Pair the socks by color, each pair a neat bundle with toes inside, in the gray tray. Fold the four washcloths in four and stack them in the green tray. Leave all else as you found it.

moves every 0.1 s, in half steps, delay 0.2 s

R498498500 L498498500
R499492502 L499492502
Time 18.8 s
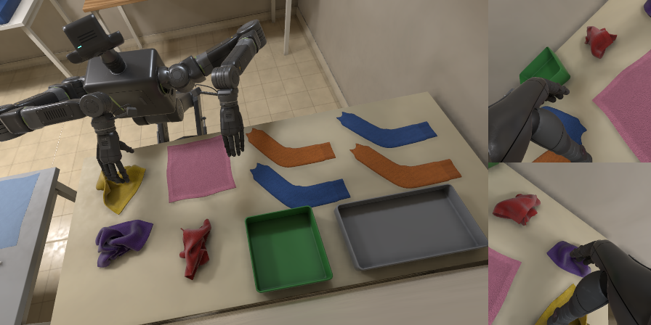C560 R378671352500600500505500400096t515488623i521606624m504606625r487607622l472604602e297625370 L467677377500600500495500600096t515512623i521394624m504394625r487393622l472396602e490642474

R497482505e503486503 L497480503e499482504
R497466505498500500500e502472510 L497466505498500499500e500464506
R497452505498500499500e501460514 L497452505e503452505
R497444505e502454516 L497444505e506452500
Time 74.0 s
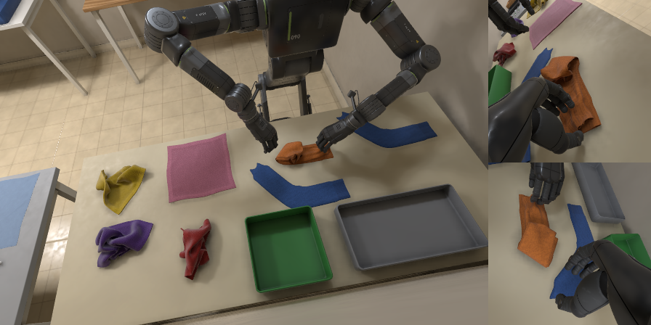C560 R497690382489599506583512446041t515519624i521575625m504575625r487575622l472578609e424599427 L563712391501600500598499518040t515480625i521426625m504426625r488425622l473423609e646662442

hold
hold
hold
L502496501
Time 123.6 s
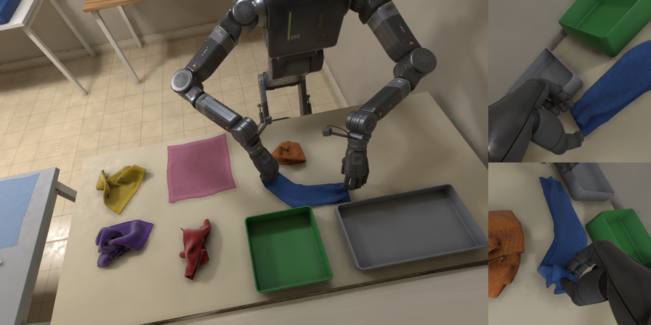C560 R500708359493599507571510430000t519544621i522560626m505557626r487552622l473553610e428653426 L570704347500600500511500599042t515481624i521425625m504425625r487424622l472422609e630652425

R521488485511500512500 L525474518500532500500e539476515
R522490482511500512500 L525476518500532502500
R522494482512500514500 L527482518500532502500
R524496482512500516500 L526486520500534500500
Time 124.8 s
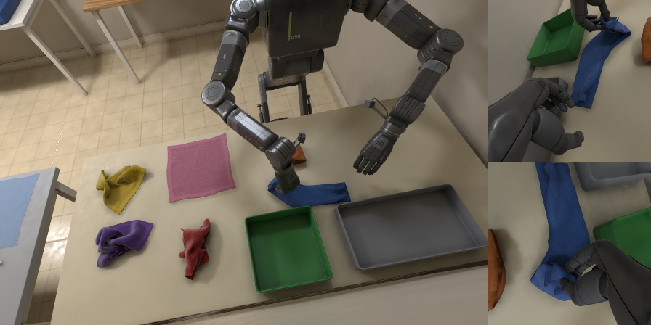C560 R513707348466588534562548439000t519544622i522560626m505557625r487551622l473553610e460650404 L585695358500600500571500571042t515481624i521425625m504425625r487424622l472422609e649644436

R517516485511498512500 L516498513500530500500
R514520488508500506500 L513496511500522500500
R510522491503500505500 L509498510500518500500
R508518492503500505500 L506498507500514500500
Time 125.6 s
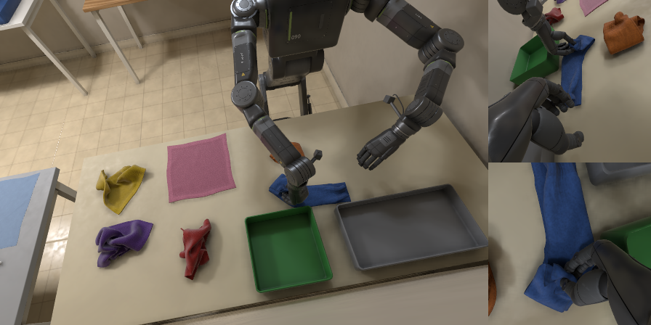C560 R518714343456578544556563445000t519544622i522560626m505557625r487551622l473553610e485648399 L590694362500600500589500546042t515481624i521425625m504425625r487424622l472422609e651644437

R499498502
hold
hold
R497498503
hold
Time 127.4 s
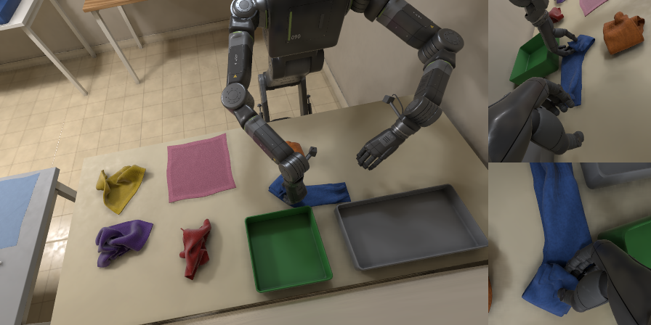C560 R518715343461584538560554441022t515528625i521565626m504565625r487564622l473566609e477650400 L590694362500600500589500546042t515481624i521425625m504425625r487424622l472422609e651645437

R499498502489500488500r500501500
R504496499488500486500
R507494496486500485500
R511494493484500485500
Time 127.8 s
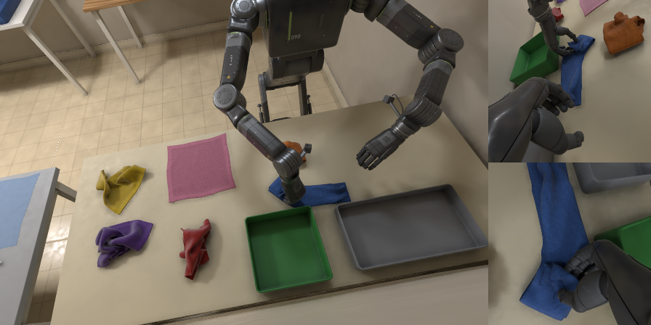C560 R518715343468590531564544437023t515527625i521566626m504566625r487566622l472568609e469652402 L590694362500600500589500546042t515481624i521425625m504425625r487424622l472422609e651645437

R511492493484500483500t500498500i500502500m500502500r500502500l500502500e473504509
R509492496485500483500t500494500i500507500m500507500r500507500l500507500
R502490500486500485500m500506500
R500480502486500487500
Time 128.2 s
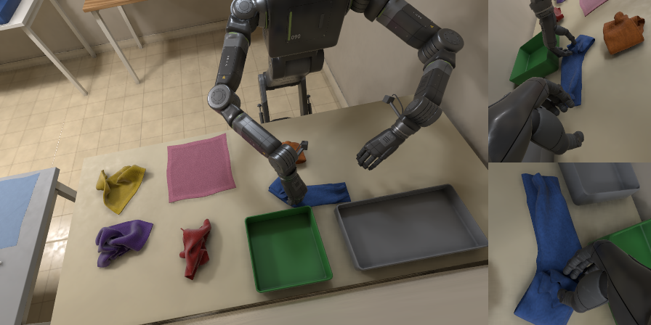C560 R521714341478595521568530433026t515526625i521567626m504567625r487568622l472570609e464654404 L590694362500600500589500546042t515481624i521425625m504425625r487424622l472422609e651645437

R497468505487500489500
R496460507489500488500 L500498502
R494458508491500488500t500498500i500501500m500501500r500501500l500501500
R492458508491500488500t500493500i500507500m500507500r500507500l501506500
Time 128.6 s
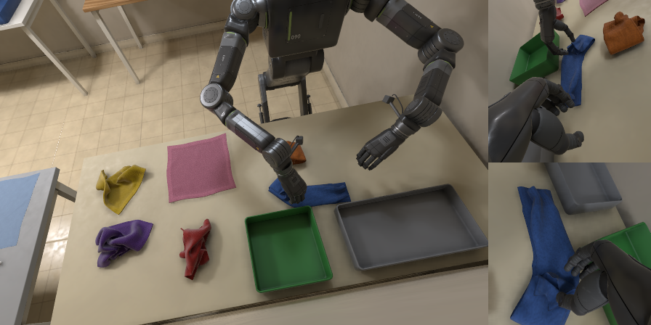C560 R521710340487598512570518431036t515522625i521573626m504572625r487573622l472575609e457655407 L590694362500600500589500546042t515481624i521425625m504425625r487424622l472422609e651644437

R490466511489500488500t500492500i500507500m500508500r500507500l500507500
R485476516486500487500
R477482522484500485500m500502500r500502500
R468486531484500483500i500501500
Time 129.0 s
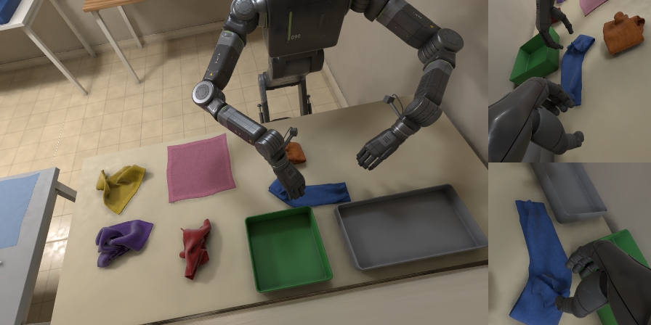C560 R520703342495600504571507430049t514515625i521579626m504579625r487579622l472581609e450654410 L590694362500600500589500546042t515481624i521425625m504425625r487424622l472422609e651645437

R462488536483500482500
R460490539485500483500
R462490536486500485500
R469492532489500488500
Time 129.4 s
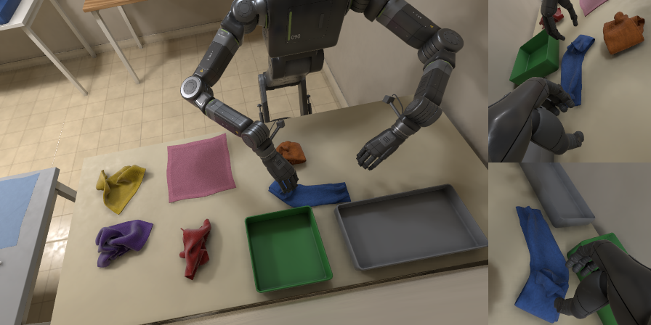C560 R514700347507600493571490430052t515513625i521580626m504580625r487581622l472582609e437656419 L590694362500600500589500546042t515481624i521425625m504425625r487424622l472422609e651645437

R475494525491500490500
R487496516
hold
hold
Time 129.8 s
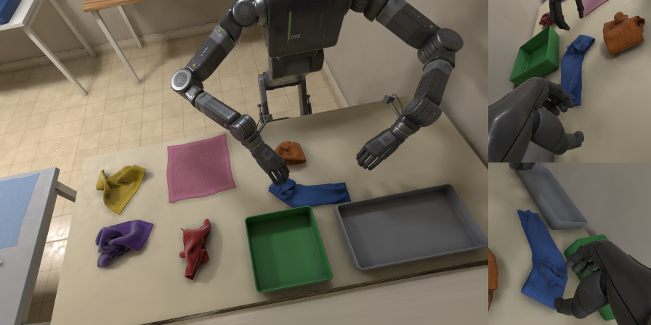C560 R508699352515598485569479431052t515513625i521580626m504580625r487581622l472582609e427655428 L590694362500600500589500546042t515481624i521425625m504425625r487424622l472422609e651645437

hold
hold
hold
R499498504 L499498504 B501500500
R500498506 L500498506 B502500500
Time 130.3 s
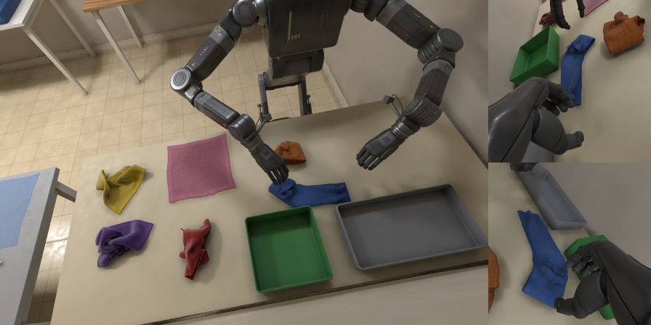C560 R508699353515598485569479431052t515513625i521580626m504580625r487581622l472582609e426654429 L590694362500600500589500546042t515481624i521425625m504425625r487424622l472422609e651645437

R499498511 L500498510 B504500500
R499498513 L499498515e510492506 B506500500
R498498517 L498498517 B508500500
R499498521 L499498519 B510500500
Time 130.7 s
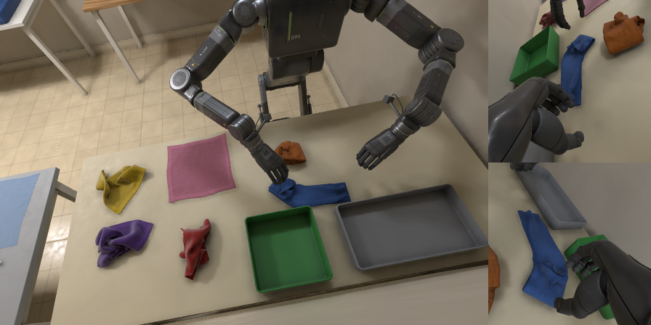C560 R507699353515598485570479431052t515513625i521580626m504580625r487581622l472582609e426654429 L590694362500600500589500546042t515481624i521425625m504425625r487424622l472422609e651645437

R496498524 L498498523 B511500500
R496498526 L497498528 B512500500
R497498528 L497498530 B513500500
R498498532 L496498532 B515500500
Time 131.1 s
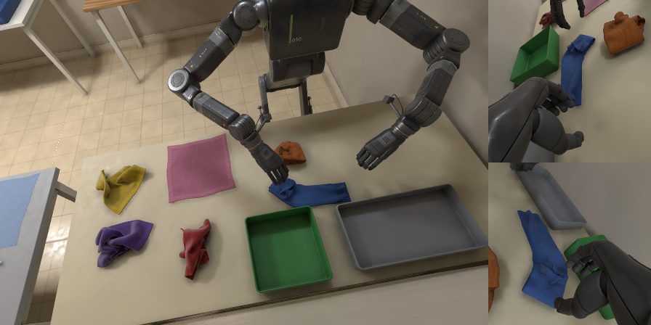C560 R507699352515598485569479431052t515513625i521580626m504580625r487581622l472582609e425654427 L590694361500600500589500546042t515481624i521425625m504425625r487424622l472422609e654644435

R496498534 L496498532 B516500500
R496498534 L496500532 B516500500
R496498534 L496498534 B517500500
R497496536 L497498536 B517500500
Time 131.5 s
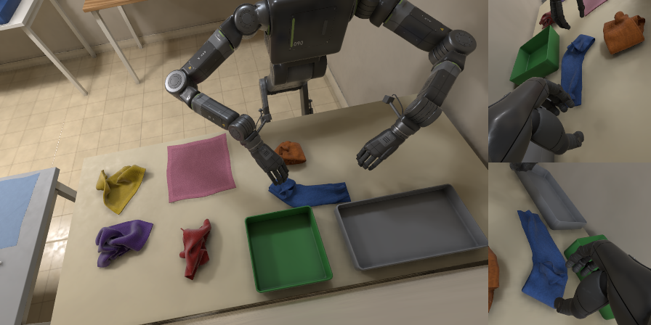C560 R508699352515598485569479431052t515513625i521580626m504580625r487581622l472582609e423653425 L590694361500600500589500546042t515481624i521425625m504425625r487424622l472422609e658644433

R495498536 L497496536 B517500500
R495498536e482482519 L495498536 B517500500
R495498536 L495498536 B517500500
R496498534 L494500534 B516500500
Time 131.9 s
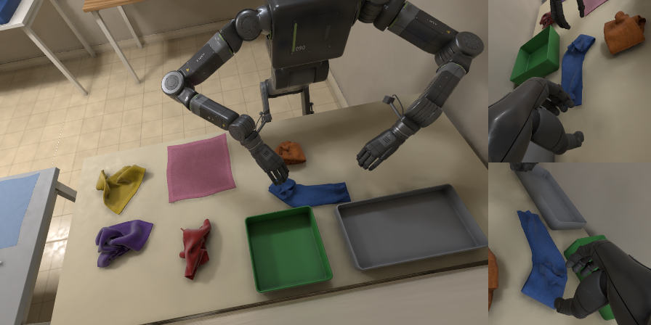C560 R508699352515598485569479431052t515513625i521580626m504580625r487581622l472582609e421651422 L590694361500600500589500546042t515481624i521425625m504425625r487424622l472422609e662644429

R496498534 L496500534 B516500500
R495498530 L498498532 B515500500
R497498530 L497496530 B514500500
R499498527 L496498526 B512500500
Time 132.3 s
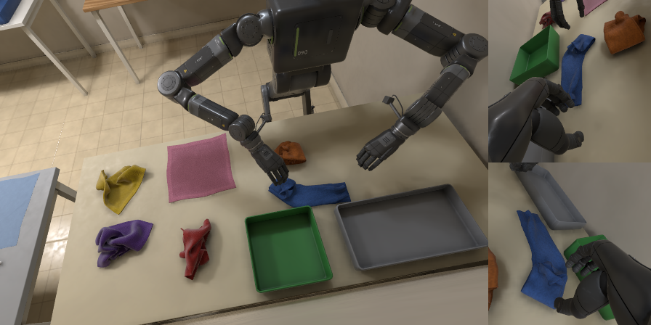C560 R508699352515598485569479431052t515513625i521580626m504580625r487581622l472582609e419648419 L590694361500600500589500546042t515481624i521425625m504425625r487424622l472422609e666644426

R496498526 L496498524 B511500500
R497498521 L497498521 B510500500
R498498517 L499498519 B509500500
R499498515 L499500515 B507500500
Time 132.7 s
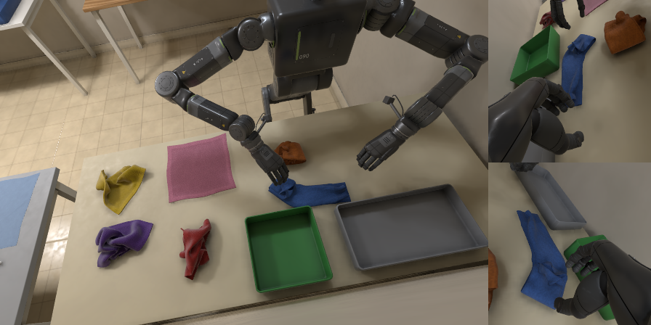C560 R508699352515598485569479431052t515513625i521580626m504580625r487581622l472582609e417646417 L590694361500600500589500546042t515481624i521425625m504425625r487424622l472422609e668643424

R499498511 L499500513 B505500500
R500498508
B501500500
hold
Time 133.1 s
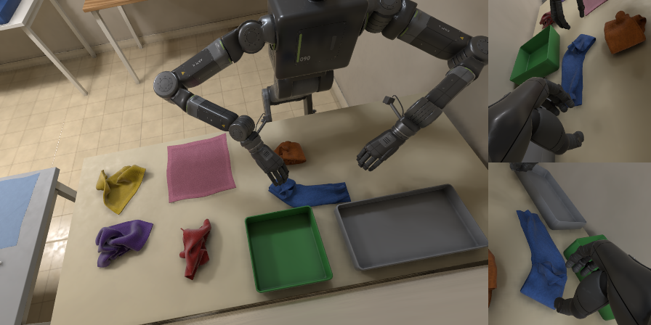C560 R508699352515598485569479431052t515513625i521580626m504580625r487581622l472582609e417645415 L590695361500600500589500546042t515481624i521425625m504425625r487424622l472422609e670643422

hold
hold
R502508501498500499500 L506498499500502500500
R503518503495500495500 L512498497500506500500
R503528505492500492500 L517498496500510500500
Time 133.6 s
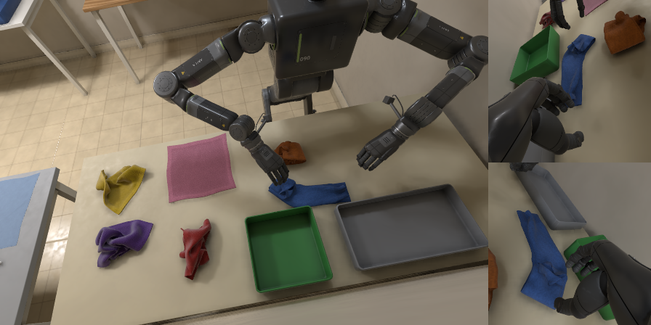C560 R508699352515598485569479431052t515513625i521580626m504580625r487581622l472582609e417645415 L590694361500600500589500546042t515481624i521425625m504425625r487424622l472422609e670643422

R503530505489500490500 L519498495500512500500
R505534505489500490500 L521498495500512500500
R505536505489500488500 L523498494500512500500
R505534503489500490500 L523498494500512500500
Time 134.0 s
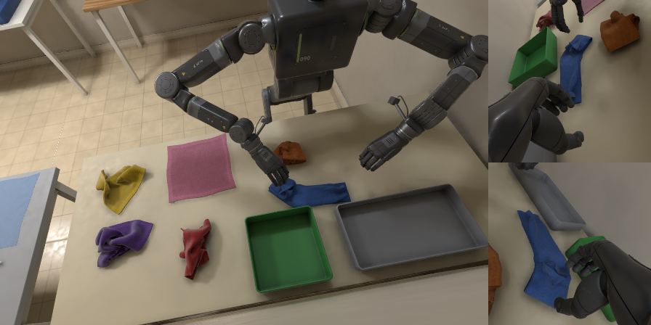C560 R508704352520596480568472432052t515513625i521580626m504580625r487581622l472582609e417647417 L593694360500600500591500541042t515481624i521425625m504425625r487424622l472422609e670643423

R503532503492500494500 L523498492500512500500
R504528501 L523498492500514500500
R503528497500500498500 L525498492500512500500
R505524497 L523498494500510500500
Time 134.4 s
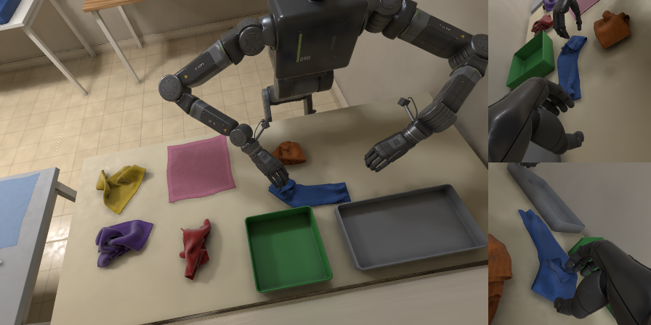C560 R510711353526593474566464435052t515513625i521580626m504580625r487581622l472582609e418653421 L597694359500600500594500533042t515481624i521425625m504425625r487424622l472422609e670643423

R503518497 L519500495500508500500
R501508498 L510500498500506500500
hold
hold
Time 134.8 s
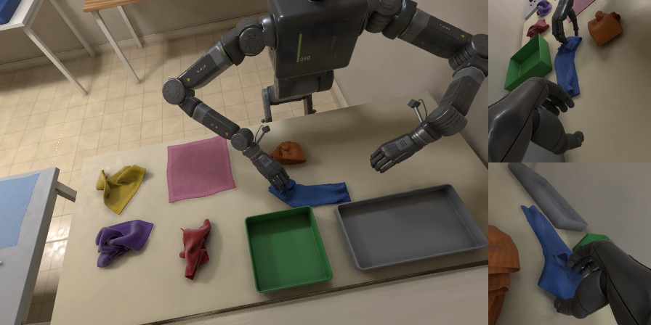C560 R510716352527593474566463435052t515513625i521580626m504580625r487581622l472582609e419657422 L602694357500600500597500526042t515481624i521425625m504425625r487424622l472422609e671643423

hold
hold
hold
R502498500 L502498500
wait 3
R500500500t501503500i500499500m500499500r500495500l500495500
R500502500t501511499i500495500m500497500r500494500l500494500
R501504498t500505500m500495500r500496500l500496500
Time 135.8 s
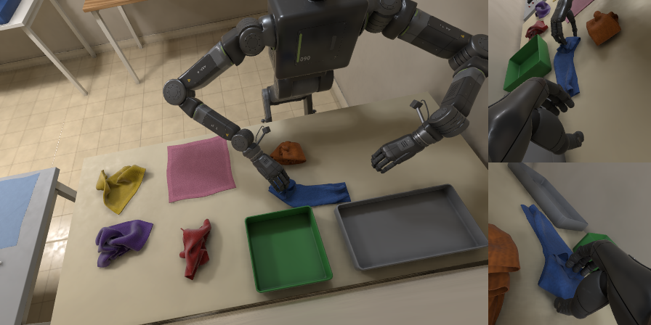C560 R511716352527593474566463435052t515513625i521580626m504580625r487581622l472582609e419657421 L602694357500600500597500525042t515481624i521425625m504425625r487424622l472422609e670643423

Rt500505499m500498499r500496500l500497500
R503500497t501516497i500490499m500494499r500495500l501496500
R502500500t502528492i499484497m500491498
R504502499t503529490i499483496m500490498r500496500l500496500
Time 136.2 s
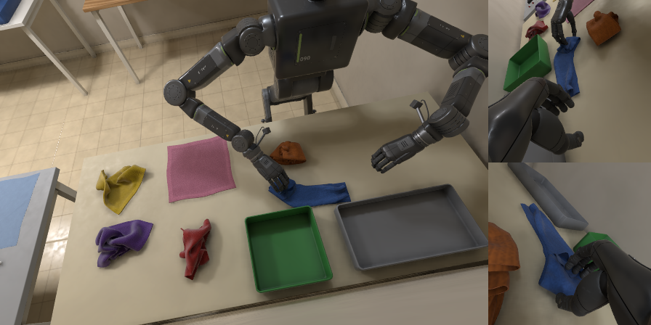C560 R511717352527593474566463435041t515520624i521576626m504577625r487575622l472577609e420658421 L602694357500600500597500525042t515481624i521425625m504425625r487424622l472422609e670643423

Rt502520492i500487496m500490498r500494500l500494500
R503502497t501512496i500489497m500492499r500494500l500493500
Rm500493499r500495500l500494500
R503502497t502514494i499487496m500492498r500496500l500495500
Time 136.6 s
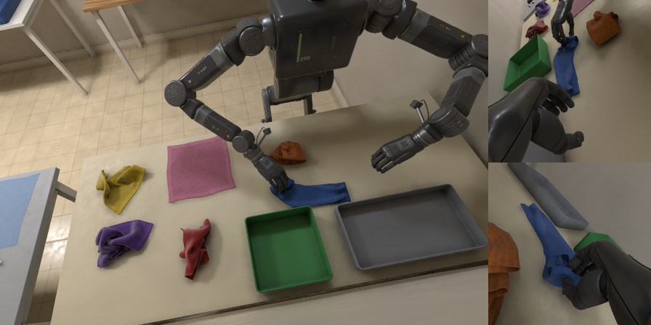C560 R511718351527593474566463435006t517544618i521563624m504567623r487568622l472571609e420659421 L602694357500600500597500525042t515481624i521425625m504425625r487424622l472422609e670643423

Rt502515494i499486496m500492498r500496500l500496500
R503502497t502515493
Rt502516493i500485495m501492498r500497500l500498500
R501502498t502517492i500484494m501491497l500498500
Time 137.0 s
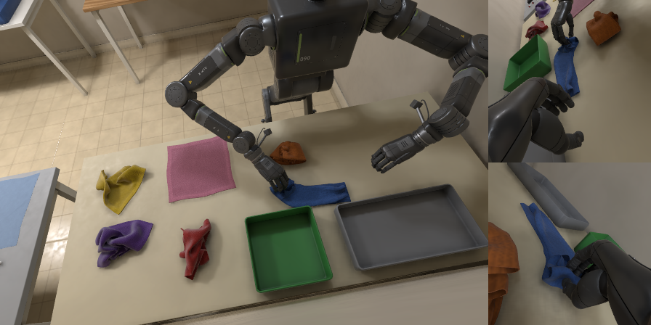C560 R512718351527593474566463435004t517544620i520563624m504564624r487562622l472563609e421659420 L602694357500600500597500525042t515481624i521425625m504425625r487424622l472422609e670643423

R501502498r500498500l500498500
R503502497t502518492m500491497r500498500
R504502499l500499500
R502502500i499483495m500490497
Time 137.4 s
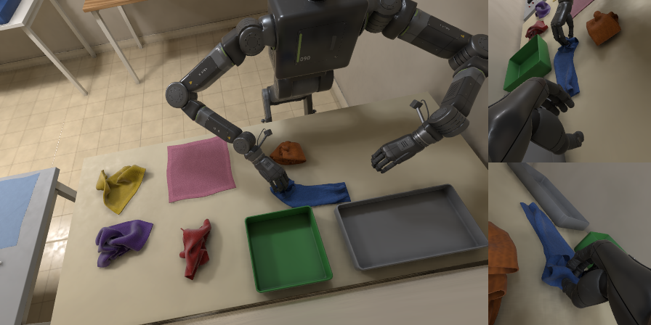C560 R512719350527593474566463435004t517544620i521562625m504564625r487559622l472561609e421660420 L602694357500600500597500525042t515481624i521425625m504425625r487424622l472422609e670643423

Ri499483494l500499500
Rt502519491i499482494r500498500l500499500
Ri499482493m501490496l500498500
Rt502520490
Rm501489496
Rr500499499
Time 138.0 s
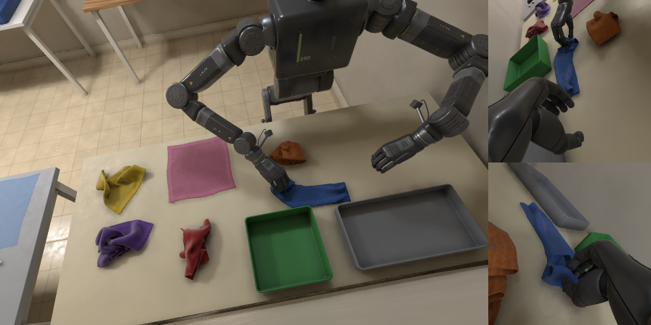C560 R513719350527593474566463435003t517544621i521562625m504563625r487557622l472558609e422660420 L602694357500600500597500525042t515481624i521425625m504425625r487424622l472422609e670643423

hold
Ri499481493r500499500
hold
Rt501521490
Rr500498500l500499500
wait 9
R503490497503498503500
R505480495506496509500
R508468492512494514500
R510464491514492515500m500489495
